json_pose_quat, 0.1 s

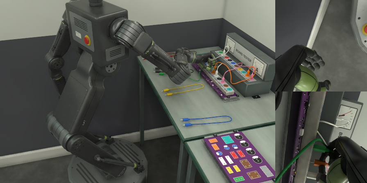R 601 -293 865, 18 -90 -40, 98 12 17, 0, tips 14 36 106, 19 55 107, 7 45 63, -10 43 56, -22 41 51. L -161 304 438, -69 -32 -65, -40 -58 71, 36, tips 15 -21 124, 21 -72 126, 4 -73 125, -12 -73 122, -27 -75 109. Base. Camera -648 -1121 1668, 52 65 -55, 77 -63 -1
{"right": {"position": [0.601, -0.293, 0.865], "rotation": [0.455, 0.587, 0.596, -0.305], "gripper": 0.000, "thumb": [0.014, 0.036, 0.106], "index": [0.019, 0.055, 0.107], "middle": [0.007, 0.045, 0.063], "ring": [-0.010, 0.043, 0.056], "little": [-0.022, 0.041, 0.051]}, "left": {"position": [-0.161, 0.304, 0.438], "rotation": [0.304, 0.843, -0.340, -0.285], "gripper": 0.036, "thumb": [0.015, -0.021, 0.124], "index": [0.021, -0.072, 0.126], "middle": [0.004, -0.073, 0.125], "ring": [-0.012, -0.073, 0.122], "little": [-0.027, -0.075, 0.109]}, "base": [0.000, 0.000, 0.000]}

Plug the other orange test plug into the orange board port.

{"right": {"position": [0.599, -0.292, 0.855], "rotation": [0.445, 0.604, 0.599, -0.280], "thumb": [0.021, 0.061, 0.089], "index": [0.024, 0.032, 0.089], "ring": [-0.011, 0.042, 0.056], "little": [-0.021, 0.041, 0.051]}, "left": {"rotation": [0.304, 0.844, -0.339, -0.285], "gripper": 0.037, "thumb": [0.015, -0.021, 0.125], "little": [-0.027, -0.076, 0.110]}}
